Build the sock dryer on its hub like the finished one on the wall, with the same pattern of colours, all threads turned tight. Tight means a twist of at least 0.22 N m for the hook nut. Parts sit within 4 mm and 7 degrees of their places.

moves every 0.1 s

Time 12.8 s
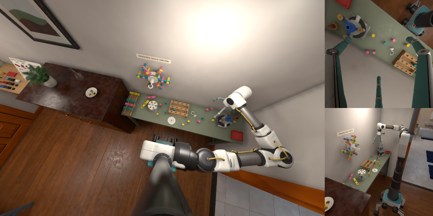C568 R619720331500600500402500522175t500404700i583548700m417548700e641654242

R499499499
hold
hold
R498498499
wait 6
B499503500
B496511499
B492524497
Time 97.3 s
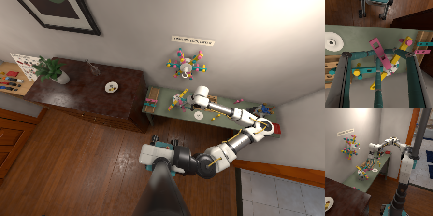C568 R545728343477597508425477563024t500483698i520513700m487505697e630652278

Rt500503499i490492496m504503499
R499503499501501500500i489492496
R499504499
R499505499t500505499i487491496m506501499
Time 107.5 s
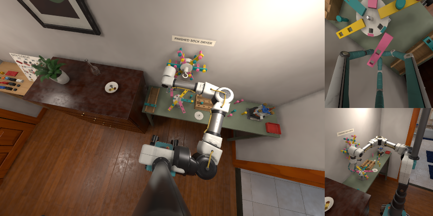C568 R520724384512598513401512499022t500478699i510510697m490510697e585642320

R526509505502470494500t500514496i492491496m508491496e522503490
R516512503501481496500i493491497m507492497e515505493
R507509501501490498500t500512497i494492497m505492497e507504497
Rm505493498e504502498
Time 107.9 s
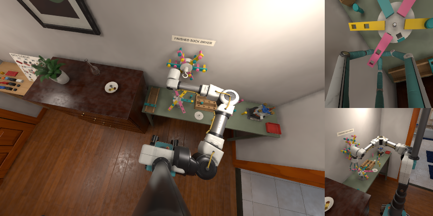C568 R527727386513598518406517472020t500478699i510510697m491510697e590643317

Ri495493498m504493498
Rt500511497
Ri496493498
Rm503494498
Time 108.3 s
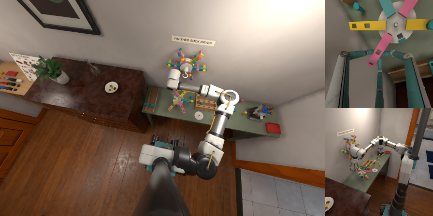C568 R527727386512597519406518471021t500478699i510510697m490510697e590643317

hold
hold
R498499499
Rm504493498
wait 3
R499500499500500501500
R500502499
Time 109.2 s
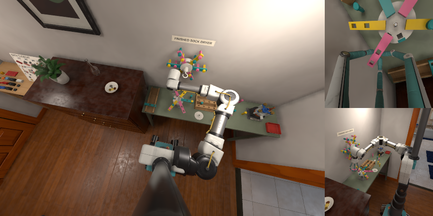C568 R527727386512597519406518471021t500478699i510510697m490510697e590643317

R500504499
R500505499
R499505499
R499505499
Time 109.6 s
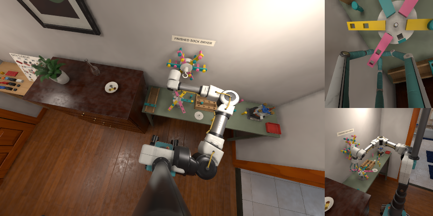C568 R527729386512598518406517471021t500478699i510510697m490510697e591644317

hold
hold
hold
hold
R499500499499500500500
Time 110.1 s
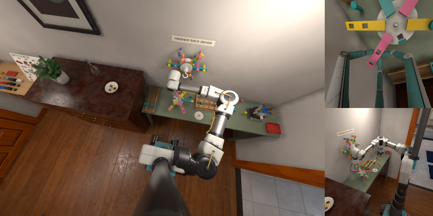C568 R527730386512598518406517471021t500478699i510510697m490510697e591645317

R499502499
R498503499
R498504499
R498504500
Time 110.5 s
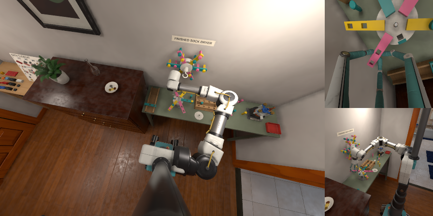C568 R527731386511598518406516471021t500478699i510510697m490510697e591645317

R499505500
R499505500
R499505499
R499503499
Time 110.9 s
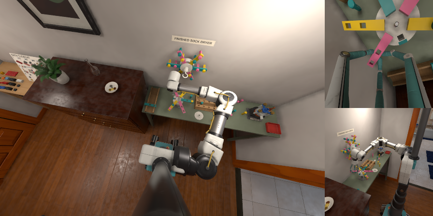C568 R527733386511598517406516471021t500478699i510510697m490510697e590646318

hold
hold
R499499499499500500500
hold
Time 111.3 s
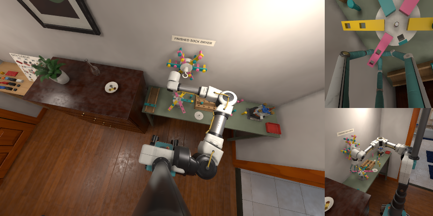C568 R527734386511598517406516471021t500478699i510510697m490510697e590647318

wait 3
Rt500507498i500496499m499496499
Rt500499500i509500501m491501502
Rt500494500i514504502m486504502
Ri514504502m486504502
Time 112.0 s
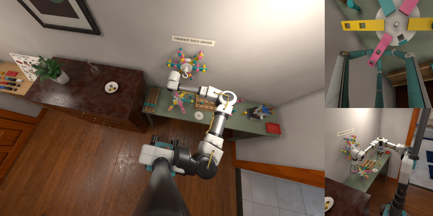C568 R527734386511598517406516471027t500476699i514511698m486511698e590647318

Rt500495500i510504501m491503501
Rt500499501i503501501m497501501
hold
Ri499499500m501500500
hold
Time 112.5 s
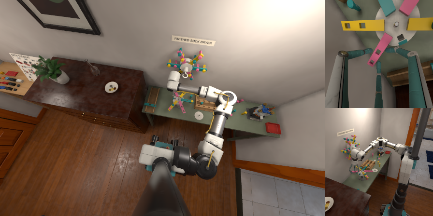C568 R527734386511598517406516471045t500471700i525514700m475514700e590647318

hold
R494489497500497500500
R486482493499493500500
R469485485497485499500
R452498476495478499500e478497510
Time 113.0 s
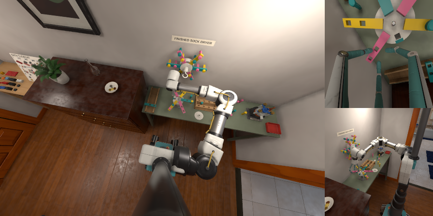C568 R523730384510598516408516464045t500471700i525514700m475514700e589645318

R439509471494471498500e468501514
R433513467494468498500
R431514466494466499500
R431515465494466499500
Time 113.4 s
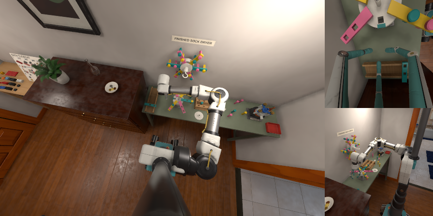C568 R502734374507599513427514433045t500471700i525514700m475514700e577646323

R431515466495466500500
R432515466495467500500
R435514468495468501500e455511509
R441513470496471501500
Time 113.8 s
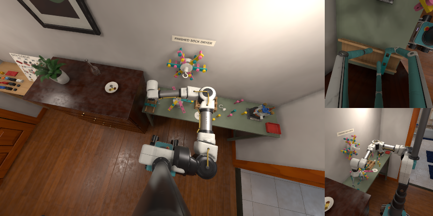C568 R479739363503600508458509410045t500471700i525514700m475514700e562650327

R456515478497478501500
R471517485499486501500
R486514493
hold
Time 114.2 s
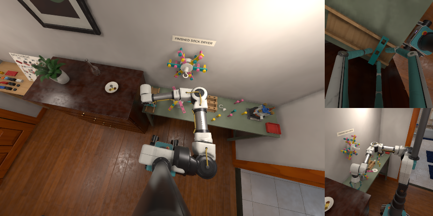C568 R468744357501600506477506403045t500471700i525514700m475514700e554653329

R498502499500499500500
hold
hold
hold
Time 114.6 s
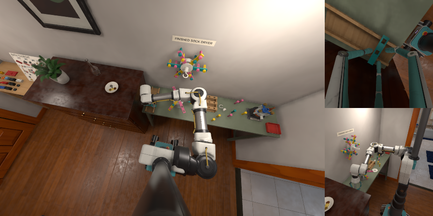C568 R467745357501600506478506403045t500471700i525514700m475514700e554654329

hold
R500507499
R501514500500501500500
R501519500
R500518500t500504500i497499500m502499500
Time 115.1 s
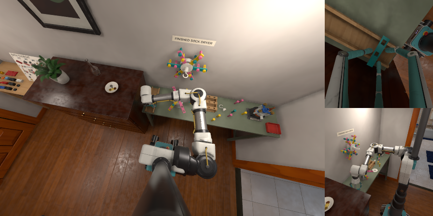C568 R468749357501600506477506403045t500471700i525514700m475514700e554656329

R499514499t500506500i495498500m504497500
R499510499t500506500i495498500m504497500
R499506499t500505500i496497500m504498500
Rt500502500i499499500m501500500
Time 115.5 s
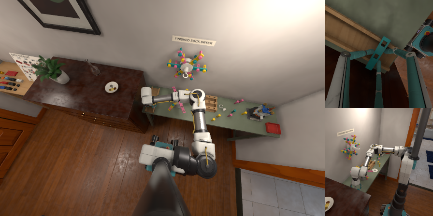C568 R468753357501600506477506403034t500477700i520512700m479512700e553659328

Rt500507498i493495498m507496498
Rt500512496i487492495m513492495
Rt500515495i484490494m516489494
Ri488489495m511490496
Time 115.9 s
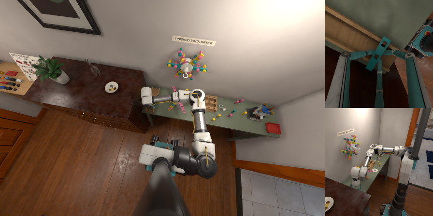C568 R468754357501600506477506403025t500479699i513512698m486512697e553659328

Rt500515496i488489496m511490496
Rt500514496i490490496m509491497
Rt500513496i492491497m508491497
Rt500511497i495492498m505493498
R500493500500504500500t500509498i498494499m502494499
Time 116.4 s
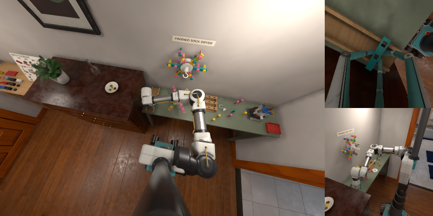C568 R468754357501600506477506403023t500479699i511511698m488511697e553659328

R501482500500511500500t500508498i499494499m501495499
R502472501499521501500t500507498i499495499m501495499e506485500
R503466501499532502500t500507498i500495499m500496499e507483500
R505465501498539502500t500506499i501496500m499496500e507483500
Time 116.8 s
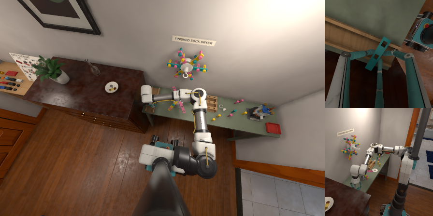C568 R469746357501600505458505409024t500479699i512512698m487512698e555655328

R507465502498544502500m500496500e510483499
R510467503498545502500t500508498i498495499m501495499e511486499
R513469504499546501500t500507498i499495499m501496499e514487498
R519473505499545501500t500506498i501496499m499497499e516488498
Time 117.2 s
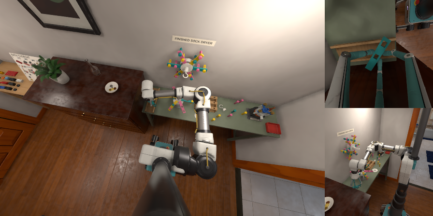C568 R472735358500600503419502441024t500479700i512512698m487511698e558650328

R525476508498545501500t500505499i502497500m498498500e522487496
R532480510498545501500i501497500e527490495
R539485512498546501500t500509498i496494499m504495499e533494493
R544488513498546500500t500510497i496493498m504494498e534494492
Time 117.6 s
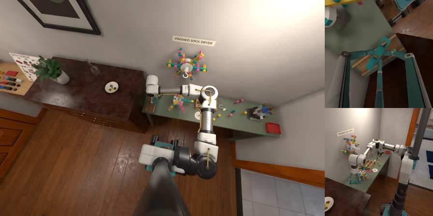C568 R482729361500600501400500490025t500479700i512512698m487512698e567646326

R547490514498546500500t500509498i498494499m503494499
R548490515498545499500t500507498i500495499m500496500
R547491514498545499500t500506498i501496500m499497500
R543492513498545499500t500505498i502497500m498497500
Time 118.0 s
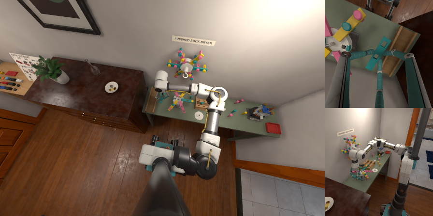C568 R496726365500600499407500536024t500479700i512511698m487512698e578644323

R537493511499545499500t500505499i503497500m497497500e524493490
R530494509499545499500t500506499i500496500m499496500
R523495507499545498500t500509497i496494498m503494498
R517496505498546498500t500510497m504494498
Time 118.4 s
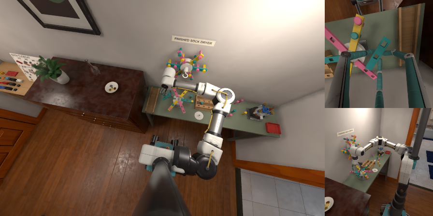C568 R509724369500600497443502582024t500479700i512511698m487511698e585642320

R511498504498546498500t500509498i498495499m502495499e504497498
R508499503498545498500t500509498i498494499m503495499e503495498
R506499502498544498500
R504502501498538498500m502495499
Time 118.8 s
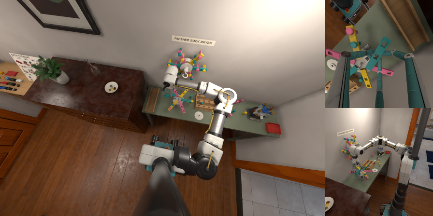C568 R513723370500600495492505600024t500479699i512511698m487511698e586640319

R503509500499529498500t500508498i499495499m501496499
R501512500500518499500t500507498i500495499m500496499
R500509500500509499500i501495500
Rm500496500
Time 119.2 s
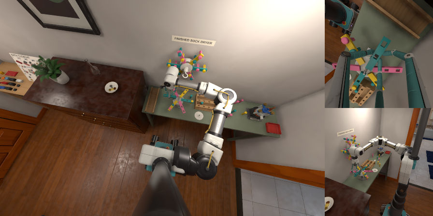C568 R514726371499600494519506598024t500479699i512511698m487512698e586642319

Rt500508498i498495499m502495499
hold
Rm501495499
Rt500507498i499495499m500496499
R498499498501501500500i500496499
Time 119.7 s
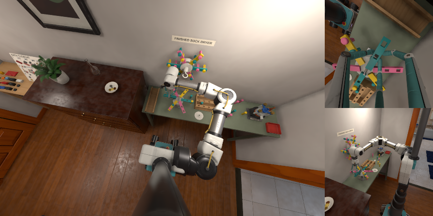C568 R514727371500600494520506598024t500479699i512511698m487511698e586642319

R498500497
R498501497t500508498i499495499m501495499
R498501498501501500500t500510497i496494498m504494498
R498503499t500511497i495493498m505493498
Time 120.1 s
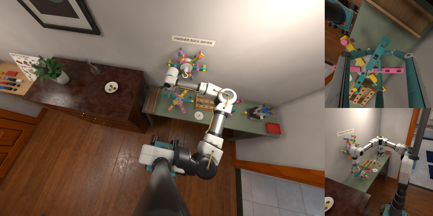C568 R514727370499600494521506598024t500479699i512511698m487511697e587642319

R499504499
R499505499
R499505499t500510497
R499504499i497493499m503494499
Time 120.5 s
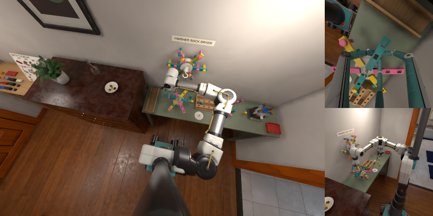C568 R514729370499600495521505598023t500479699i512511698m488511697e587643319

hold
Rt500509498i497494499m502495499
Rt500508498i498494498
Ri499495499m501495499
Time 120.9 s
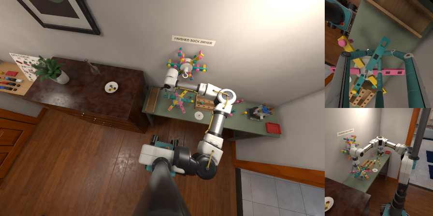C568 R514730370499600495521505598024t500479699i512511698m488511698e587643319

Rt500507498i500496499m500496499
R499500499m499496500
R499502499
R499505499t500508498i498494499m502495499
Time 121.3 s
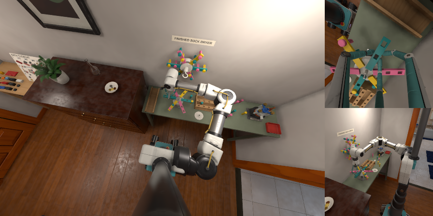C568 R514730370499600495521505598024t500479699i512512698m487512698e587644319

R499506499t500509498i497494499m503494499
R499506500
R499506500501500500500t500508498i498494499m501495499
R498505500t500507498i500495499m500496499
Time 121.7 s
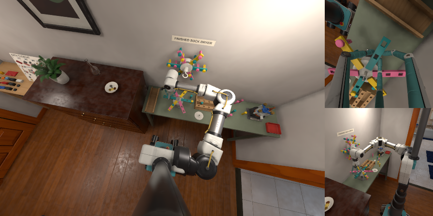C568 R514733370499600495521505598024t500479699i512511698m487511698e587645319

R498503499t500506499i501496500m499497500
Rt500505499i502497500m498497500
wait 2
R499499499t500503499i501498500m499498500
Rt500500501i499500500m501500500
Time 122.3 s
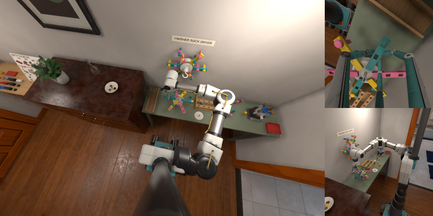C568 R514733370499600496521504598025t500478700i513512698m487512698e587645319

R499498499t500499500i501500500m499500500
Rt500499500i502501500m498501500
Rt500498499i503501500m497501500
Rt500497500i503501500m497501500
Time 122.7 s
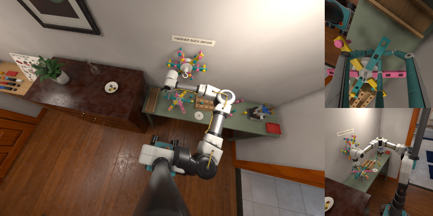C568 R514733370499600496521504598029t500476700i514513699m485513698e587645319

Rt500494500i508503501m493502501
Rt500496500i508502501m493502501
Ri507501501m494501501
hold
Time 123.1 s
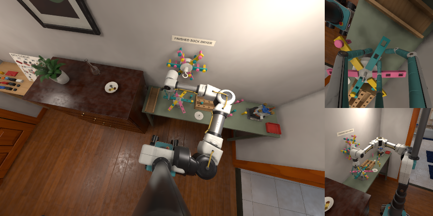C568 R514733370499600496521504598043t500471700i523515700m478515699e587645319

Rm498500501
hold
Rm499500500
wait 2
R501487496501500498500t500499500i502500500m499500500e500489499
R504475490501500495500
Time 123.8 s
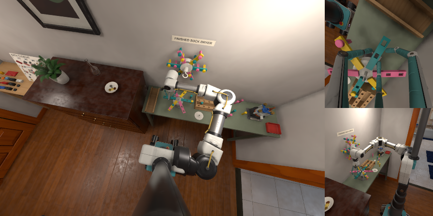C568 R514732369500600496521504598046t500471700i525515700m475515700e587645319

R512467474503501487500
R523470459505502480500
R538479451505500481500
R551489451503497487500e538481475
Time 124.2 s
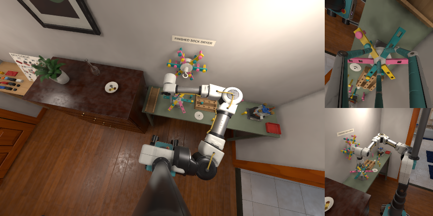C568 R525723358519598501522495598046t500470700i526515700m475515700e590634317

R563500456499493499500e562497460
R569509461497490507500e576508446
R572514465496488513500
R572517468496488514500
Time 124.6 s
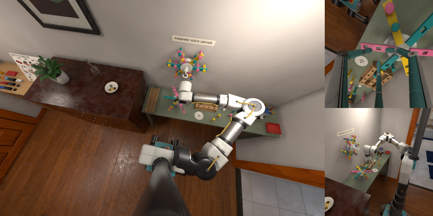C568 R547725344511599501510498599046t500470700i526515700m475515700e612635300

R571521470497488512500
R569526473498489509500e552524427
R566533477499490505500
R563537481501491501500
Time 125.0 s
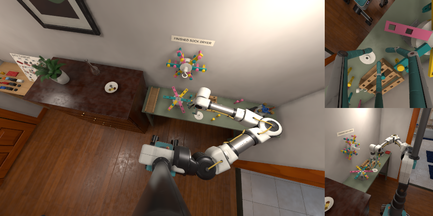C568 R569735336500600500498500600046t500470700i526515700m475515700e631644276

R559539484502493499500
R552537487502494497500
R539533490502496497500
R524529494501497498500
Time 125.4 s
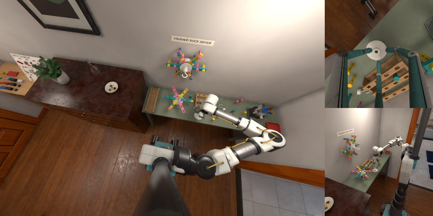C568 R585748332502600502491499600046t500470700i526515700m475515700e637651261

R511519497
hold
hold
hold
hold
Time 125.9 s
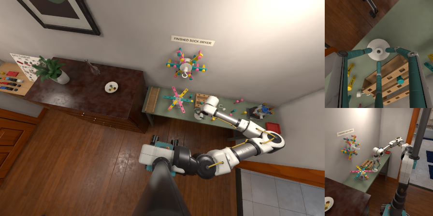C568 R588752332503600502490498600046t500470700i526515700m475515700e637653260

R499507499
R499514499
R499519499e499505503
R499517499t500504500i497498500m503498500e499504503
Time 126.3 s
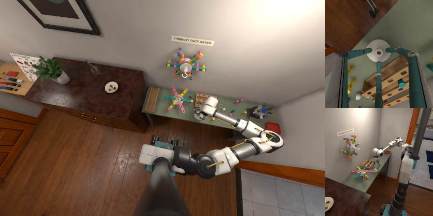C568 R588756332503600502490499600046t500470700i526515700m475515700e637654260

R499513499t500506500i495497500m504497500
R499509499t500506500i495497500m504497500
Rt500506500i495497500m505497500
Rt500506500i495497500m505498500
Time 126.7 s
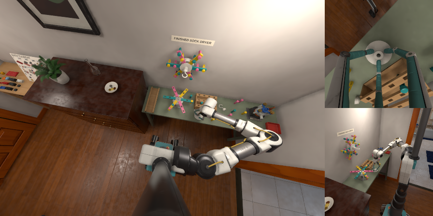C568 R588759332503600502490498600034t500477700i521512700m480511700e637655261

R499502499t500506500m505498500
Rt500506500i495498500m501500500
Rt500500499i495498500
Rt500504499i495497499m506495498
